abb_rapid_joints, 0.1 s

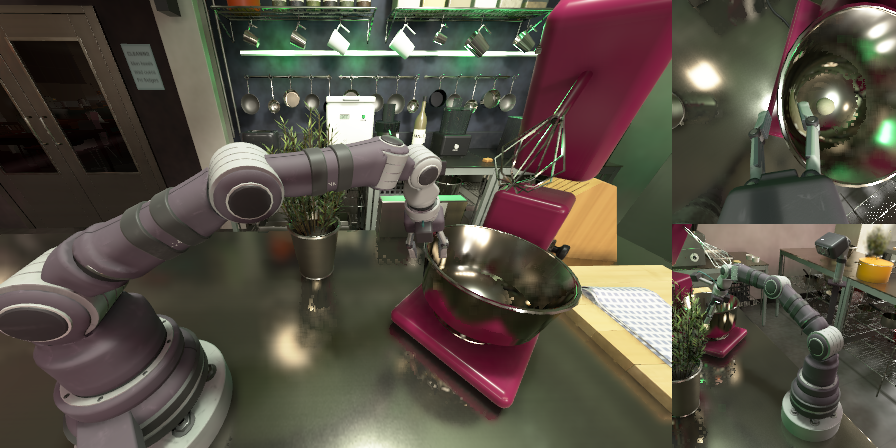R joints 32 57 16 42 6 56 -60, 409 -173 166, 46 -4 -89, 41 -88 25, 36. Camera 65 -278 411, 62 60 -51, 69 -72 0
MoveAbsJ [32.0,56.9,15.5,42.1,6.2,55.9,-60.4], vmax, fine, tool0;
g_MoveTo 36.2;

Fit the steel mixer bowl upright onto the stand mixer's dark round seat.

MoveAbsJ [32.0,56.8,15.5,42.1,6.2,55.8,-60.4], vmax, fine, tool0;
g_MoveTo 42.8;
